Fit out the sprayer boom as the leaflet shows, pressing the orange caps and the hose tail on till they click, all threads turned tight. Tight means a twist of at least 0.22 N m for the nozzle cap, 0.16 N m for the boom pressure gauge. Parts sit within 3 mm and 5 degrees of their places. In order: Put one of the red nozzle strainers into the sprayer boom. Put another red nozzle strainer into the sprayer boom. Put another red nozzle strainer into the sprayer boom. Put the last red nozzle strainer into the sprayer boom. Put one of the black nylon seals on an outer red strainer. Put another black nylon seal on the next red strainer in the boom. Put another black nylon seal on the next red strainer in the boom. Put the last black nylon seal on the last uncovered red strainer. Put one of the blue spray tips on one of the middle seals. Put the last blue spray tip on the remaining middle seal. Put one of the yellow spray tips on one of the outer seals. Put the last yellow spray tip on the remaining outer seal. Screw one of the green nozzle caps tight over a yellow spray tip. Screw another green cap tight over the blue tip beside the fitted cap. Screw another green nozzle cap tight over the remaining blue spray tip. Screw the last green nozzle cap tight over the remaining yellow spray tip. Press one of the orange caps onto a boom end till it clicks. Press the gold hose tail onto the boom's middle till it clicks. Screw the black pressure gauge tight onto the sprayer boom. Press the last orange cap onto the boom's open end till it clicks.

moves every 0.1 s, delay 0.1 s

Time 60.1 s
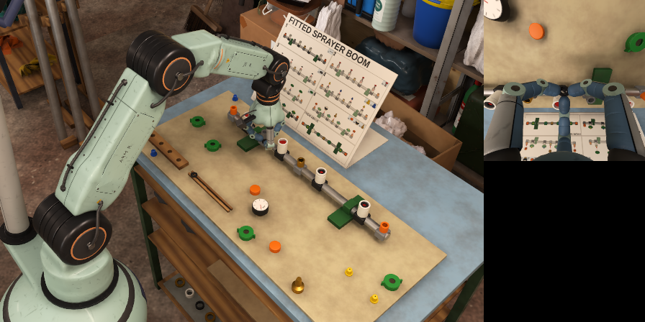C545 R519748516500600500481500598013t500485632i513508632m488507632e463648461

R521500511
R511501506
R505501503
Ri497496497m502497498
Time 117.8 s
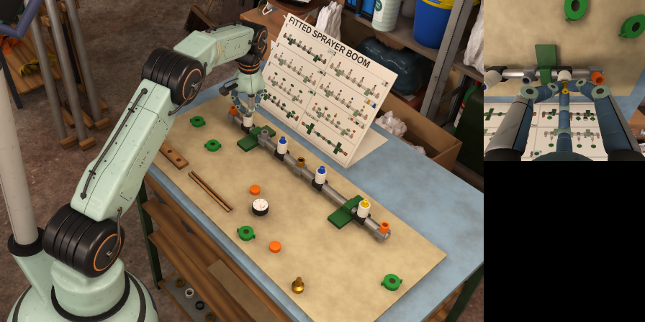C545 R505749550501600501481499598007t500490646i511507646m490506646e464666476

R501501500
R500500502
R499500502
R497500501
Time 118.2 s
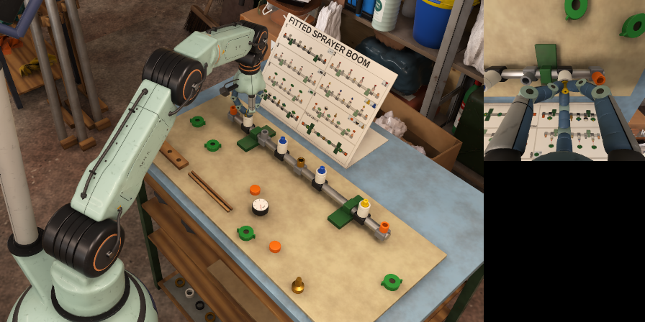C545 R505750550500600501481499598007t500490646i511507646m490505646e464666476

R498500499
R499501498
R500503499
R500506500
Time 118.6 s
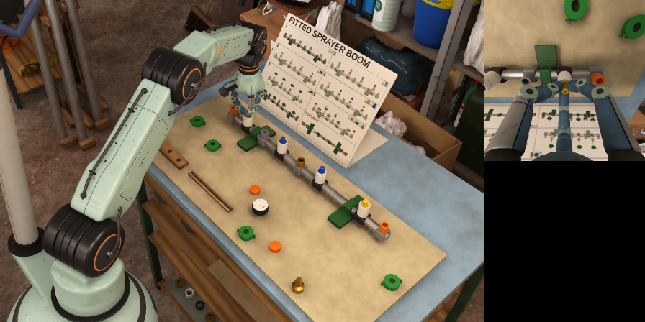C545 R505750550501600501481499598007t500490646i511507646m490505646e464666476

R500511500
R500516500
R500516501
R500516501
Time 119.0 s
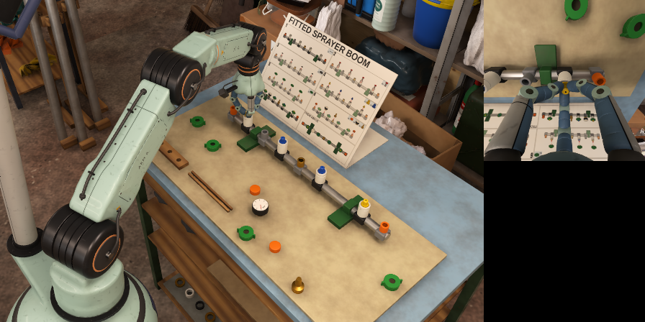C545 R505750550501600502481498598007t500491645i511507645m490506646e464666476

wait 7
R500515501t500509496i489493494m512493493
R500508501t500503499i496498498m504498498
R500501501t500499500i501500500m499500500
R500499501t500497500i503502500m497502500
